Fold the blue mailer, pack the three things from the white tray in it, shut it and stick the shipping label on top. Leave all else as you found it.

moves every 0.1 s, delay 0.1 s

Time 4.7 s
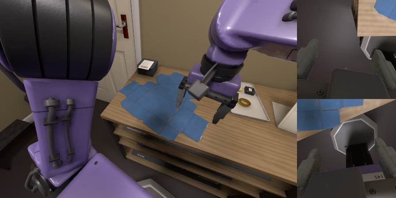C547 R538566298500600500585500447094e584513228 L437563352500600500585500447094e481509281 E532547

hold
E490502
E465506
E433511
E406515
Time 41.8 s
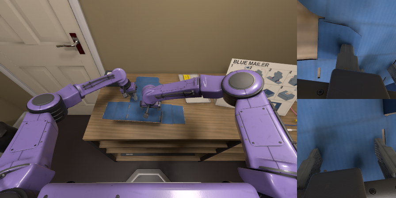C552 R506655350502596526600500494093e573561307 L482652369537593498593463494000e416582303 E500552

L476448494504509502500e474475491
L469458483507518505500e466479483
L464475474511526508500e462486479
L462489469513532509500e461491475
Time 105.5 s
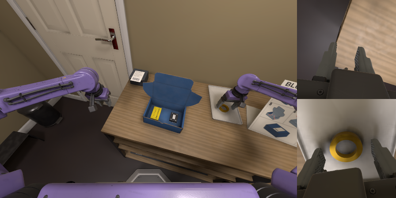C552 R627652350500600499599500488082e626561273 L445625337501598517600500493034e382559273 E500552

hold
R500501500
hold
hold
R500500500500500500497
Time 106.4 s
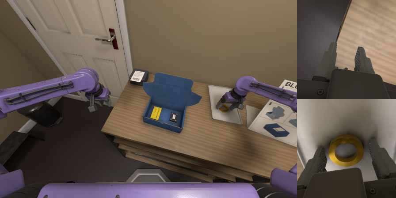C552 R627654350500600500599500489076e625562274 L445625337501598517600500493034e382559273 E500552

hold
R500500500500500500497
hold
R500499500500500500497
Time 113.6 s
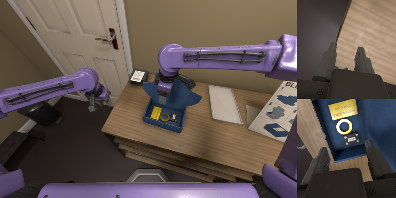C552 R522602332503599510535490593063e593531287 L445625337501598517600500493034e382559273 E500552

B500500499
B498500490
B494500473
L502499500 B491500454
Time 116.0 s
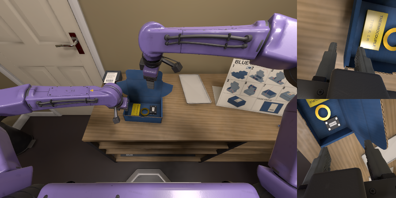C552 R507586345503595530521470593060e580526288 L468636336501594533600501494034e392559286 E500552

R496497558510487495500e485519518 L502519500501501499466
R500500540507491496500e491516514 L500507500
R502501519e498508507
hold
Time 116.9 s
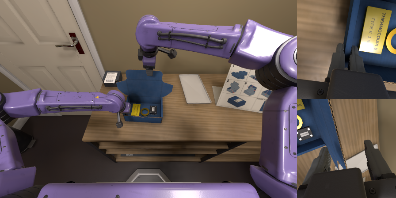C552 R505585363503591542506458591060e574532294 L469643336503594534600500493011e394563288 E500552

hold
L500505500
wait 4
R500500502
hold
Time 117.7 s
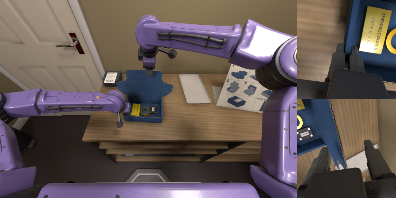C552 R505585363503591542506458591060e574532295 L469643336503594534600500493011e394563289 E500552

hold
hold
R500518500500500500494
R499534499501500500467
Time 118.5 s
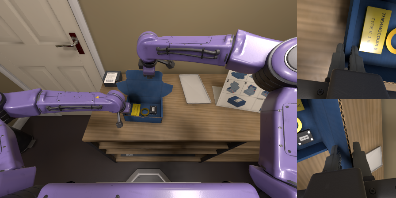C552 R505596363503590544506456589023e575534296 L469643336503594535600500493011e394563289 E500552

R500504497526500498500e500484489
R500504498528500498495e495484489
R500506498529500498500e488486491
R500505498529500498500e482489494
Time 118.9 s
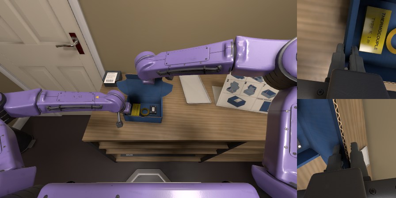C552 R505598362505573568505432573016e575530293 L469643336503594535600500493011e394563289 E500552

R500505498529500498500e476493497
R500504498529500498497e471498500
R500504499529500498508e467503502
R500503499529500498500e463508505
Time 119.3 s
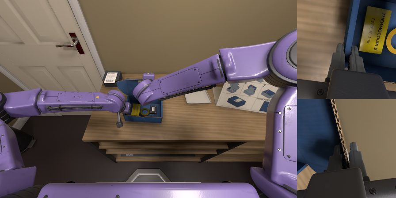C552 R505599360506544590503410544013e567527292 L469643336503594535600500493011e394563289 E500552

R500504499529500498500
R500504499529500498497
R500504500529500498500e464529512
R500503500528500498500e478538518
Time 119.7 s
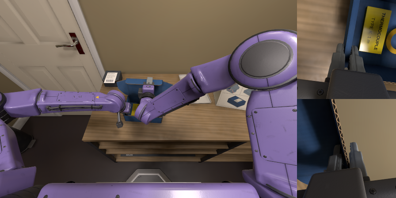C552 R505600359507509599501400509013e554531293 L469643336503594535600500493011e394563289 E500552

R499502500519500498500 L500505500
hold
hold
R500499501501500500500
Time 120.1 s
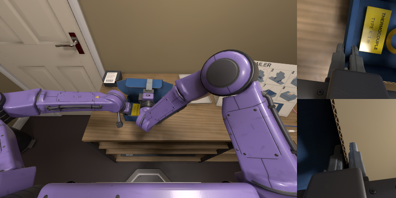C552 R505601359507484598499401484012e547540298 L469643336503594534600500493011e394563288 E500552

hold
hold
R500500501500500500500 L500500501500500500500
hold
hold
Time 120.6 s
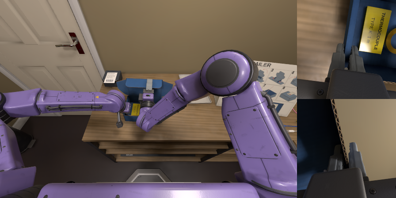C552 R505601359506484599499401484012e548540298 L469643336503594534600500493011e394563288 E500552

hold
hold
R501500500502500500500 L500503499
R501499500500501500506 L501506498
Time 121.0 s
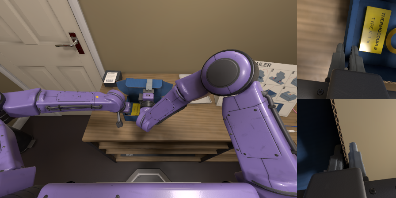C552 R505601359506484599499401484012e548540298 L469642336503594535600500493011e394562288 E500552

R501498500490501501500
R501498499477501502505
R501497499468500502500e540469488
R500497498465500502511
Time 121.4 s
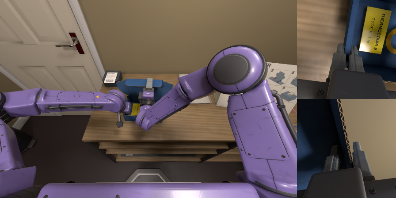C552 R505600358508496600500400496023e551536296 L469642336502594535600500494009e395562289 E500552

R499495495465499503500
R498492490466499503507e543485488 L500507498499500500500
R497487483470499503500e537488488
R497482476477499502503e527489487
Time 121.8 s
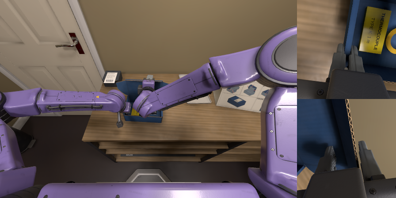C552 R505599356507539592503408539041e567527292 L469642336502594535600500493009e394562289 E500552

R497478469485499501500e517485484
R500478465490499501494e517484482
R518491471488495506500e546500486
R538509479483490512494e582523488
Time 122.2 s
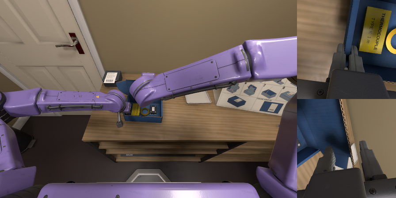C552 R504591346505559580504420559039e576522286 L469642336502594535600500494009e394562289 E500552

R553521486480486517500e603546483
R557525489478485519494e602559471
R553527495478486520500e586567465
R548530505477487522495
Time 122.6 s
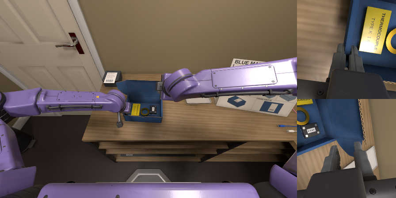C552 R520595339481575563507437577027e608535279 L469642336501594535600501494009e394562289 E500552

R543532517477488524500
R541532526478490526494
R538531530479491526500
R534531533480491526500
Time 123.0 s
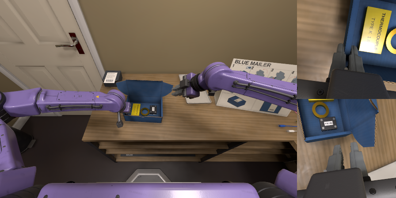C552 R537606343449579535509465593016e627557269 L469642336502594535600501494009e394562289 E500552

R521532538483493524500
R505533542487495521497
R483528538491498516500
R468521529494499511500
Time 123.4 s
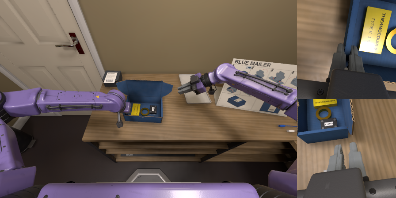C552 R546618357425565512507490599013e624567277 L469642336502594534600501494009e394562289 E500552

R471511516497500506500
R484505507
hold
hold
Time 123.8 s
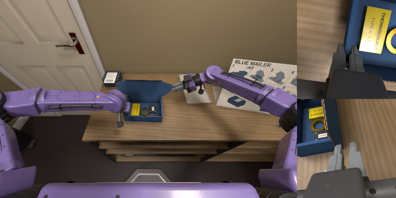C552 R539623364418557508507496600013e617572286 L469642336501594534600501495009e394562289 E500552

R502502503500498499500
R507502505500497499500
R500501507e495505506
R490500506
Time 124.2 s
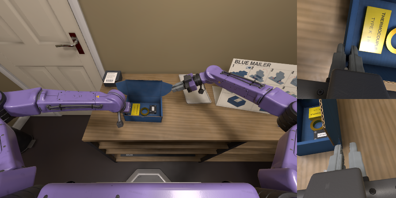C552 R540624365418557507506496600013e617572287 L469642336501594534600501494009e395562289 E500552

R487500504
hold
hold
R500500500
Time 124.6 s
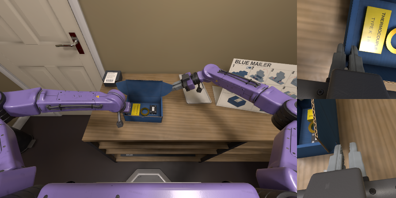C552 R537624367418557506505496600013e615573289 L469642336502594534600500494009e395562289 E500552

hold
hold
hold
R497501490501500500507
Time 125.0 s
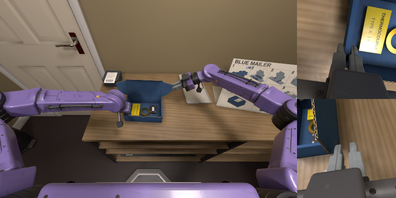C552 R537624367418557506505496600013e615573289 L469642336502594534600501494009e394562289 E500552

R494501480503501500500
R487501475505501500500
R479501479506500500520
R471502484
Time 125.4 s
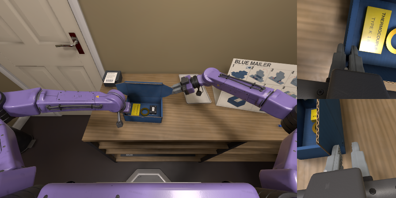C552 R534624360418557510506491599034e618572285 L469642336502594534600501493009e394562289 E500552

R466502489500500500520
R466502494498500500500
R467501497497500500500
R469500499497500500500
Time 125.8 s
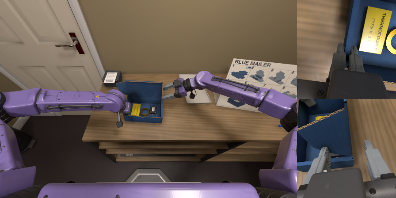C552 R523624356419557510505491599059e618571286 L469642336502594534600500494009e394562289 E500552

R472500501497500500483
R480500505
R488500510499500500471
R495500512
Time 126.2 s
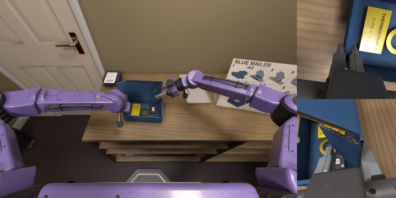C552 R514624356419557508505494600028e612570291 L469642336502594534600501494009e394562289 E500552

R498500512
hold
R500501505
hold
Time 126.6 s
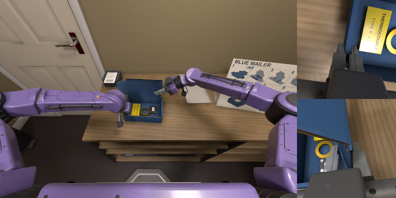C552 R513624360418557507505494600022e609570293 L469642336502594534600500494009e394562289 E500552

R500501502500501500490
R500501501500501500490
R500501501500500500493
R500501501500500500494
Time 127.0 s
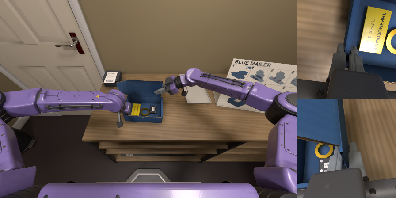C552 R513624360418557508506494600012e609570293 L469642336502594534600500494009e394562289 E500552

R500501503500501500495
R500501503501502500495
R500501503501502500495
hold
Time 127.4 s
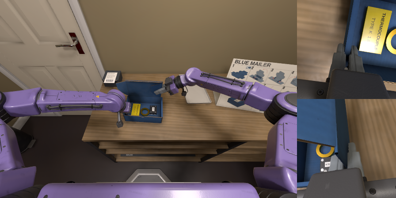C552 R513624359418558506503494600009e609570294 L469642336502594534600501494009e394562289 E500552

hold
R500501498500503500521
R502502491501503500540
R505502486501503500540
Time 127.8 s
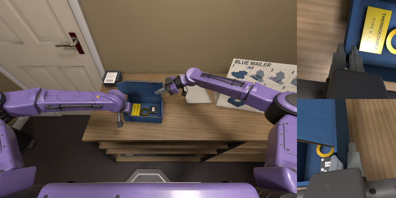C552 R513624359418558506503494600023e609570293 L469642336502594534600500493009e394562289 E500552

R512502484500502500538
R528501485
R542501487499503499518e528502472
R542499486494512494500
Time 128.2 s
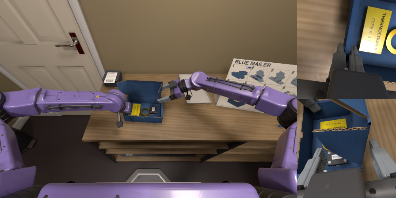C552 R520624353419558508506494600074e615569288 L469642336502594534600500493009e395562289 E500552

R531498482489521489492 L500506500500500500521
R517496480485527486500 L500505500500499500500
R509497479484529485492 L500499500500499500515
R505497480484530484500 L498475503501503498500
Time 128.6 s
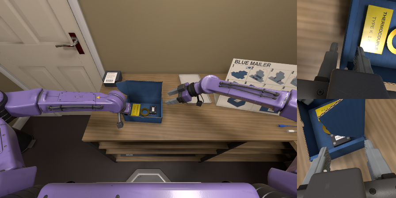C552 R531624346431569520532505595053e623562277 L469644336501594534600501494030e395563289 E500552

R504497479484531484493e474436498 L494456504501509497497e482489479
R502498480486532485500 L486458507501520495500e470500469
R499501483487533487495 L478473510501530493497
R494505487489534488500 L474486513501537491500
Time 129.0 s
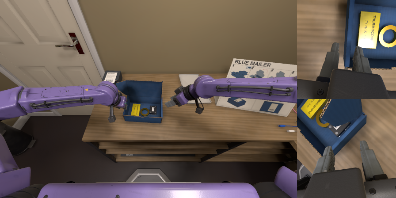C552 R532623338455585528567512573041e615539276 L466630338511594534597497478024e389560283 E500552

R491508490491535490497 L472490514502539491500
R488511492494536491500 L473490514502539491500
R486513494496537492497 L474490514503539490495
R484519495498537493500 L478491520506538489500
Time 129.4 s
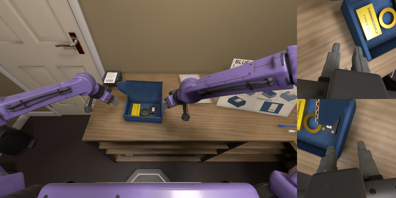C552 R529626335480592533593508535035e587517276 L456626342536590523575487435019e379566270 E500552

R483526496498534493500 L482494528509536486500e502515506
R488536497499525495500 L490497538512534483500e509517518
R493541498499514498500e445521511 L496499545515532481495e517520528
R498532499e469518511 L500499549517530480500e525522536
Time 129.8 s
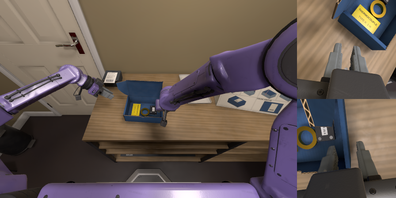C552 R524636333501594535600500497035e551514275 L451624353560579511536486408014e380571272 E500552

R500518499500501500500e489511509 L500500547516527480500
R501506500e504504507 L501500531512519486500
Re514502509
Re521502511
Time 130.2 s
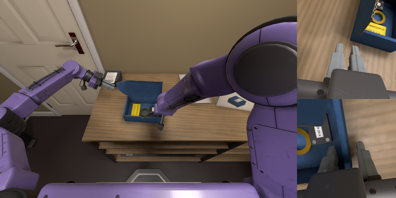C552 R523643333502594535600500495035e544518277 L450624368578563502504498400014e390578284 E500552

R500500499500500500465e523503512 L506499501501501499500
Re518503510 L522500505503506496500
L533501509505509494500
L526501507504507495500
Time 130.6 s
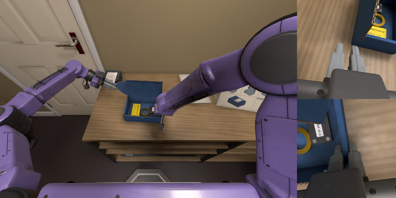C552 R523643333502594535600500495012e551519282 L454624369580560500499501400014e392580287 E500552

R501501501 L512500503
R500503500 L502499500
R500504500
hold
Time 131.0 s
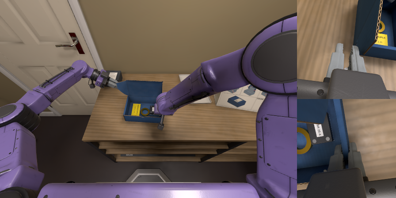C552 R523643333502594535600500495011e552520283 L459624371582557498495504400014e396581291 E500552

hold
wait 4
L500501502
hold
hold
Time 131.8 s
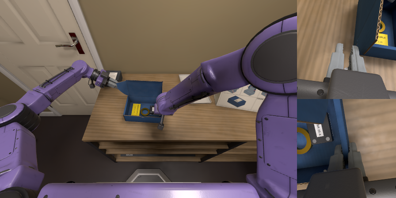C552 R523643333502594535600500495011e552520283 L459624371582557498495504400014e396581291 E500552

hold
L503500489502501500506
L506501478505501500500
L512501473506501500500
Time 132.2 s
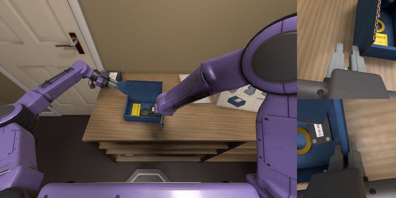C552 R523643333502594535600500495011e552520283 L460624369582557498494506400014e395581290 E500552

L518502476506501499526
L526502481
L531502485500501500540
L534501489498501500532
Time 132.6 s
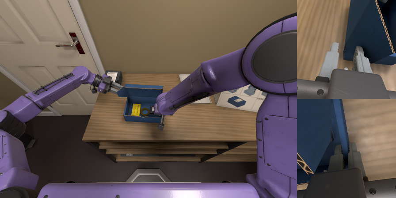C552 R523643333502594535600500495011e552519283 L466625360582557502494512401044e389581283 E500552

L533501493497500500505
L531500495497500500500e509502509
L528500497497500500484e509504508
L521500502e509502508
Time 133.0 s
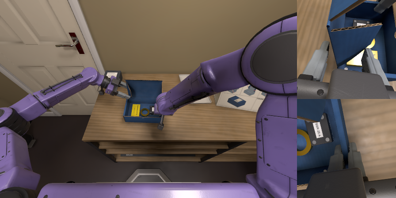C552 R523643333502594535600500494011e552520283 L478625357582557499493509401045e391581286 E500552

L513500508499499500479e509502508
L506500512e508500507
L503500512500500500497
hold
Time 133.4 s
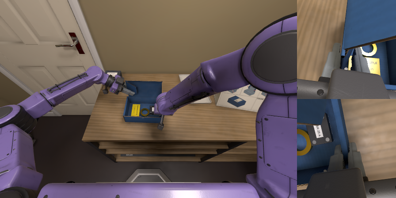C552 R523643333502594535600500494011e552519283 L482624360582557499493507400020e394581289 E500552

hold
L500500502
L500500502500499500490
L500500502500499500490
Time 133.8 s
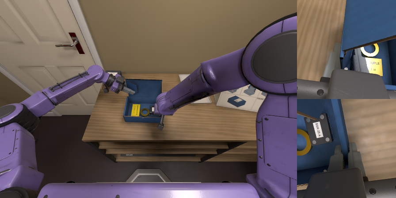C552 R523643333502594535600500494011e552519283 L482624361582557498493508401012e396581290 E500552

L500500502500499500494
L500500502501499500494
L500500503501499500495
L500500503501498500495
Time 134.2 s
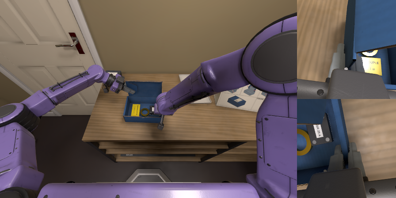C552 R523643333502594535600500494011e552520283 L482624361582558497492507401010e396581290 E500552

L500500503501498500495
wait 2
L499501497501497500521
L497501491501497500540
L492501486501498500540
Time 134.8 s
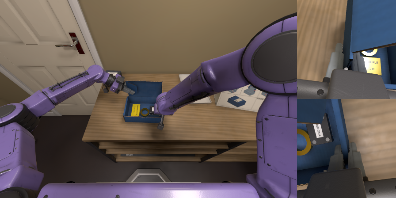C552 R523643333502594535600500494011e552519283 L482624360582558498492507401030e396581290 E500552

L485501486500499499532
L470501490500499500500
L456498494500500502500
L458480500501499509500
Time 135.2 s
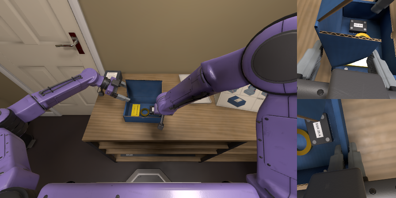C552 R523643333502594535600500494011e552520283 L474625355582558499494508401078e389580285 E500552

R500504500500500500519 L471461504501499517494e494473495
R500502499500501500500 L487446505501499524500e504464505
R502495499 L497441505501498528500
R505475501499497502497e538490496 L508442507502497530500
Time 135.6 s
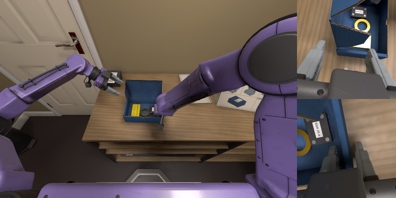C552 R523644333502594535600500494030e551520282 L464611355568574501493507401072e386572281 E500552

R509459505498490506488e574491496 L519447508504497532500
R518463514496480511500 L533456511505497533500
R527480522494472515492e617534507 L545464514506497534500
R531496529494467518500e617564509 L552474515506497532500
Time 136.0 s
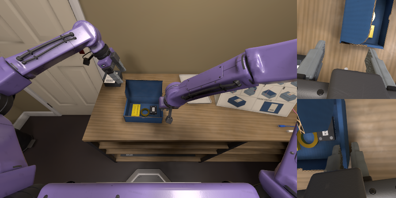C552 R527631336489594531599508510010e573518282 L472592359534594507494509401072e399554290 E500552

R529504535495466519497e598583507 L555484513506497528500
R521511545499468519500e564586511 L555502509504498519500
R512518554502472518495e530581518 L552517505503499510500
R504522559504475518500 L534519502
